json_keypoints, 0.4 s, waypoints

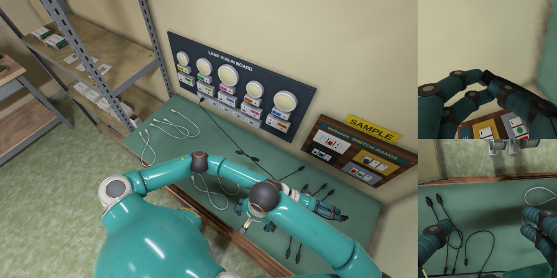R 284 -178 282, 0 1 -100, 0 100 1, 80, tips 0 -49 146, 12 47 146, -12 47 146. L 473 -398 245, 29 -94 -21, 18 26 -95, 0, tips 0 8 144, 12 -13 147, -12 3 143. Base. Camera 96 -203 1024, 40 38 -83, 61 -79 -7
{"right": {"points": [284.3, -178.8, 402.5, 284.1, -228.0, 282.2, 284.0, -128.3, 282.8], "thumb": [0.0, -49.3, 145.8], "index": [11.5, 47.5, 146.4], "middle": [-11.5, 47.5, 146.4]}, "left": {"points": [438.2, -285.6, 269.4, 474.6, -395.2, 235.3, 470.9, -400.5, 254.2], "thumb": [0.0, 8.4, 143.8], "index": [11.5, -13.2, 146.6], "middle": [-11.5, 2.7, 143.2]}, "base": [0.0, 0.0, 0.000]}

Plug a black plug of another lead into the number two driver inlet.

{"right": {"points": [284.2, -178.9, 402.3, 284.0, -228.2, 282.0, 283.9, -128.2, 282.6], "thumb": [0.0, -49.4, 145.8], "index": [11.5, 48.2, 146.4], "middle": [-11.5, 48.2, 146.4]}, "left": {"points": [435.6, -294.2, 262.4, 471.1, -404.4, 229.1, 467.3, -409.5, 248.1], "thumb": [0.0, -9.0, 134.0], "index": [11.5, 3.6, 139.2], "middle": [-11.5, 10.5, 139.1]}, "base": [0.0, -0.1, 0.000]}
